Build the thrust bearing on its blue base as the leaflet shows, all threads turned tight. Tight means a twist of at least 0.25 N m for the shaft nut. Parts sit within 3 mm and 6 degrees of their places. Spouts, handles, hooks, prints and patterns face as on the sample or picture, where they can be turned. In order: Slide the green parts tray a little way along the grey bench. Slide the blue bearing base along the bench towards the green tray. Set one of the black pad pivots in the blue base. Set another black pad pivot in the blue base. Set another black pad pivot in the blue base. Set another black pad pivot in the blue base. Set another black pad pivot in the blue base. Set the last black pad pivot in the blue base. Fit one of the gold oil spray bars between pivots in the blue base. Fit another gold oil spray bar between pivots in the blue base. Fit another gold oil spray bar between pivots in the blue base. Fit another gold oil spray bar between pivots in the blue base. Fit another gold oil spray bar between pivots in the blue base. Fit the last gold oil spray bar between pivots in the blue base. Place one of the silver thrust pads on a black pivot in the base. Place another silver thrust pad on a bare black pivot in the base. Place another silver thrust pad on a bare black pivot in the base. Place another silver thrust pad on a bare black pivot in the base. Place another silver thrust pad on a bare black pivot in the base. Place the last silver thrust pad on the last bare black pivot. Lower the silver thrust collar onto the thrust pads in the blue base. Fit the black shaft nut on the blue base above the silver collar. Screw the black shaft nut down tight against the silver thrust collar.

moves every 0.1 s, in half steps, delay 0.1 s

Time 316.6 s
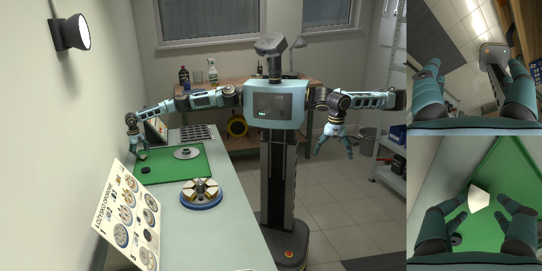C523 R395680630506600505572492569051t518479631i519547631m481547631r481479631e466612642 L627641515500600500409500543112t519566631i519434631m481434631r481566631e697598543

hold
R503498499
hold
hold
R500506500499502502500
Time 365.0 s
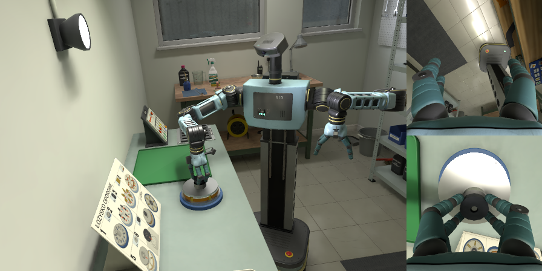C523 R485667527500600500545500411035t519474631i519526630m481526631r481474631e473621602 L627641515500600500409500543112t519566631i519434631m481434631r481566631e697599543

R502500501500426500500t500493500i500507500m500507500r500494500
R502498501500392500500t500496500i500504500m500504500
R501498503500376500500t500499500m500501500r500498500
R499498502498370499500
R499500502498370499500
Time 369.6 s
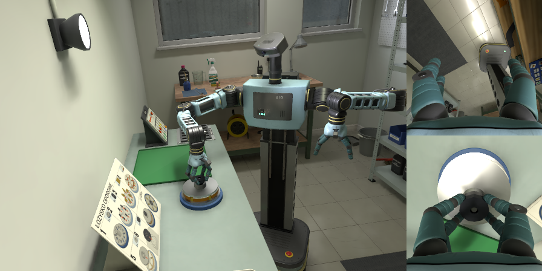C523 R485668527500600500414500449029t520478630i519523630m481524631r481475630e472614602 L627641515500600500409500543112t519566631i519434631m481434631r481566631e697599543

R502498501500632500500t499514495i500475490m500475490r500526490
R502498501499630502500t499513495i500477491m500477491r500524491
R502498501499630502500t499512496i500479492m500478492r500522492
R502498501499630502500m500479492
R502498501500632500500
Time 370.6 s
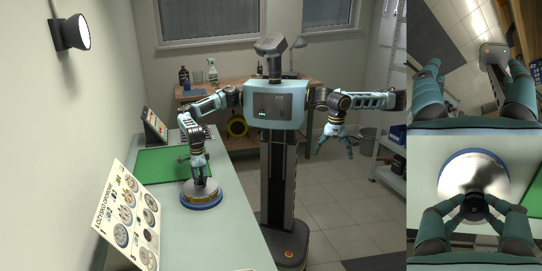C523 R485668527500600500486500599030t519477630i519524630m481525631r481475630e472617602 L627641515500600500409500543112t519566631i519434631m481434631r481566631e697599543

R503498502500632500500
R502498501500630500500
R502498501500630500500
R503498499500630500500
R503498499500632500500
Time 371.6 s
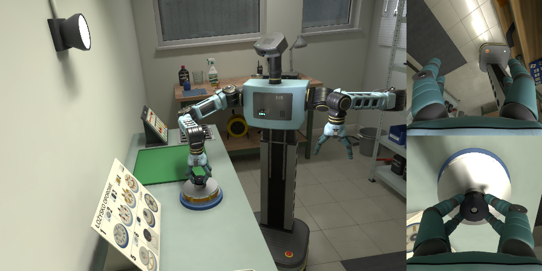C523 R485668527500600500597500475030t519477630i519524630m481525631r481475630e473620602 L627641515500600500409500543112t519566631i519434631m481434631r481566631e697599543

R502498501500630500500i500478492r500523492
R500498500500624500500
R500498500499586502500
R502498501500546500500
hold
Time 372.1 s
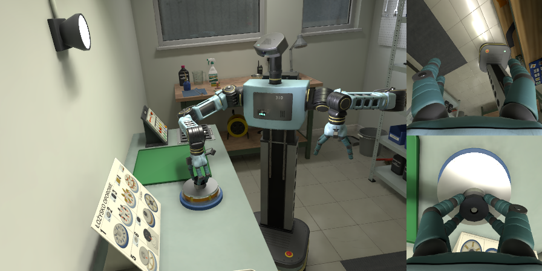C523 R485668527500600500545500411030t519477630i519523630m481524630r481475631e474622602 L627641515500600500409500542112t519566631i519434631m481434631r481566631e697599543

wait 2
Rt499509497i500483494m500483494r500518494
R500498500500498500500t500503500i500494499m500494499r500506499
Rt500499500i500501500m500501500r500499500
R502498501500490500500t500497500i500503500m500503500r500497500
R501498503500456500500t500496500i500505500m500505500r500496500
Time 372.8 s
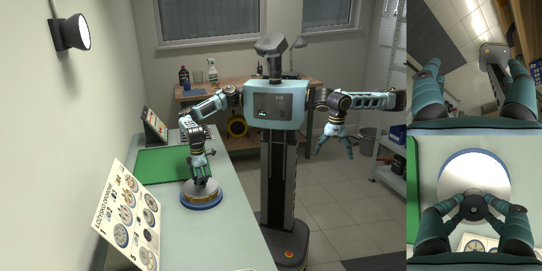C523 R485668527500600500543500410032t520476631i519524631m481525631r481473631e474622602 L627641515500600500409500543112t519566631i519434631m481434631r481566631e697599543

R501498503500414500500t499493500i500507500m500507500r500495500
R499498502500384500500t499493500m500506500r500495500
R499500502500372500500m500503500r500498500
R501500503500370500500t500498500
R501500503500368500500
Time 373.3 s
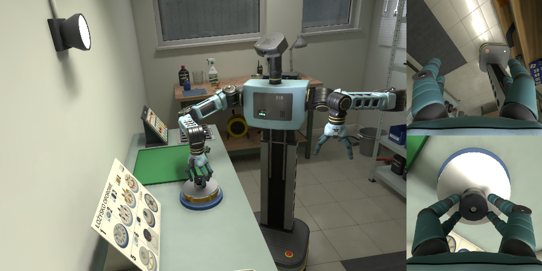C523 R485668527500600500586500450047t519467630i519531631m481532631r481467631e473620602 L627641515500600500409500542112t519566631i519434631m481434631r481566631e697599543

R501498503500368500500
R501498503500370500500
R501498503500370500500
R501498503500370500500
R499500502500370500500
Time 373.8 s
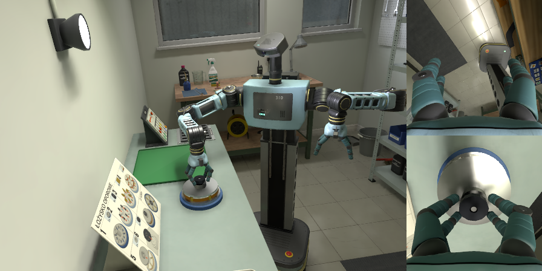C523 R485668527500600500590500544048t519467630i519532631m481532631r481468631e473619602 L627641515500600500409500543112t519566631i519434631m481434631r481566631e697599543

R499500502500370500500
R501498503498370499500
R501498503498368499500
R501498503500368500500
R501500503500368500500
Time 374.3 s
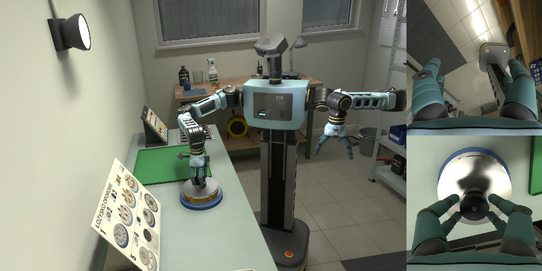C523 R485668527500600500513500599048t519467630i519532631m481532631r481468631e472617602 L627641515500600500409500543112t519566631i519434631m481434631r481566631e697599543

R502500501500370500500
R501500503500370500500
R499498502500370500500
R499498502500370500500
R501498503500370500500
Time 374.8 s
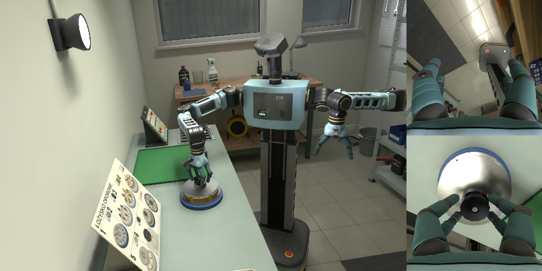C523 R485668527500600500425500566048t519467630i519532631m481532631r481468631e472616602 L627641515500600500409500543112t519566631i519434631m481434631r481566631e697599543

R501500503500370500500
R501498503501370498500
R501498503501368498500
R501498503499368497500
R501500503498370499500
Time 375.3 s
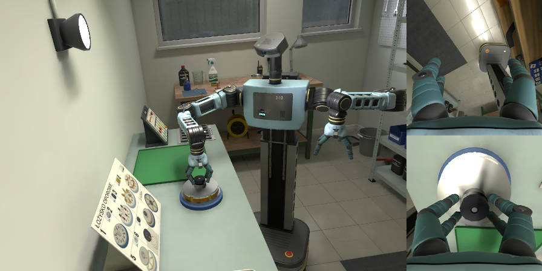C523 R485668527500600501403500474048t519467630i519532631m481532631r481468631e472615602 L627641515500600500409500543112t519566631i519434631m481434631r481566631e697599543

R499500502498370499500
R502498501500370500500
R502498501500370500500
R502498501500376500500
R501500503500412500500
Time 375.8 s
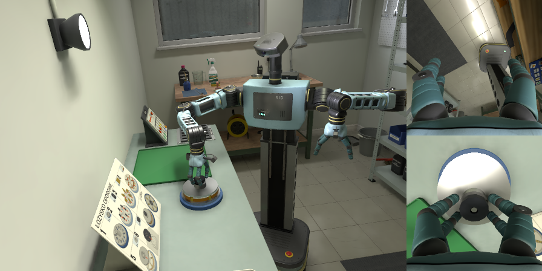C523 R485668527500600500468500405048t519467630i519532631m481532631r481468631e472614602 L627641515500600500409500543112t519566631i519434631m481434631r481566631e697599543

hold
R499500502500486500500
R499498502
hold
R501498503t500505500i500495500m500495500r500505500
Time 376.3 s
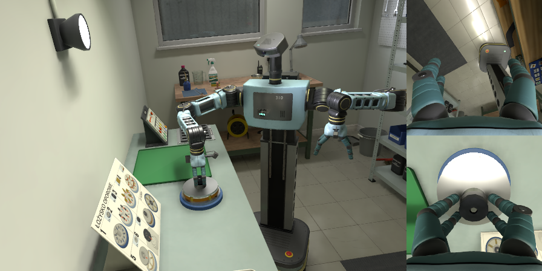C523 R485668527500600500506500400048t519467630i519532631m481532631r481468631e472614602 L627641515500600500409500543112t519566631i519434631m481434631r481566631e697599543

Rt500510500
R501500503500502500500t500504500
Rt500504500i500496500m500496500r500505500
R501500503500510500500t500498500i500496500m500496500r500505500
R501500503500544500500i500496500m500496500
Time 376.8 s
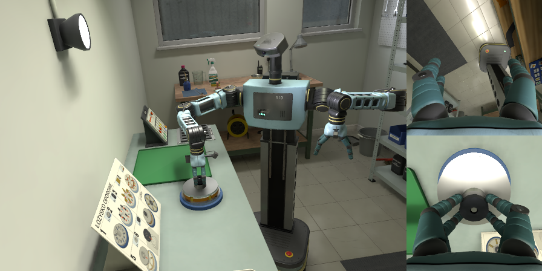C523 R485668527500600500505500400037t519473631i519527631m481527631r481473631e472614602 L627641515500600500409500543112t519566631i519434631m481434631r481566631e697599543

R501498503500586500500t500509498i500487497m500486497r500513497e500496500
R501498503500616500500t500519495i500474491m500473490r500527490
R501498503500628500500t500521493i500472488m500470487r500530487
R501498503499630502500i500470487m500468486r500532486
R502498501499632502500t499518494i500470486m500468486r500532486
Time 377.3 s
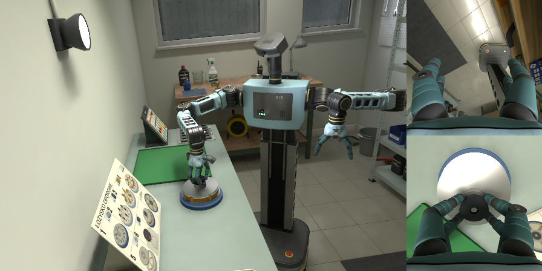C523 R485668527500600500440501420030t520477630i519523630m481525630r481476631e472614602 L627641515500600500409500542112t519566631i519434631m481434631r481566631e697599543

R502498501500632500500t499517494i500471487m500470487r500530487
R502498501500632500500t499516495i500473488m500471488r500528488
R502498501500630500500t499515495i500474489m500473489r500527489
R502498501499630502500t499514496i500475490m500474490r500526490
R503498502499630502500i500476490
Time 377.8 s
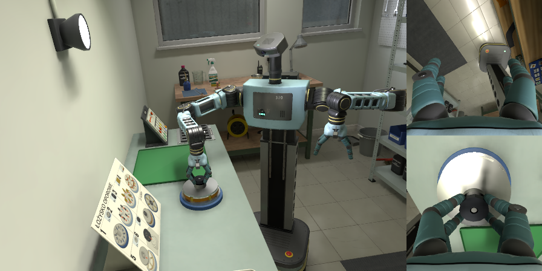C523 R485668527500600500400500506030t520477630i519523630m481525631r481476631e472615602 L627641515500600500409500543112t519566631i519434631m481434631r481566631e697599543

R503498502500632500500r500525490
R502498501500630500500m500475491
R502498501500630500500t499513496i500476491
R503498502500630500500
R503498502500632500500i500477491m500474490
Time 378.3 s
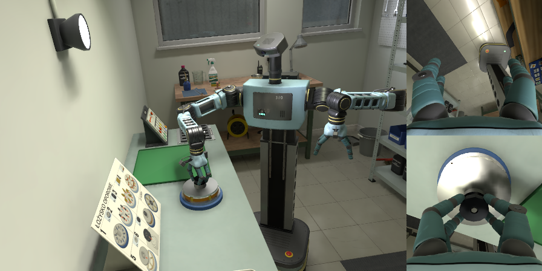C523 R485668527500600500449500586030t519477630i519523630m481525631r481476631e472616602 L627641515500600500409500543112t519566631i519434631m481434631r481566631e697599543

R502498501500632500500
R502498501502630501500
R503498499500630500500
R503498499500630500500e501500498
R503498499500632500500
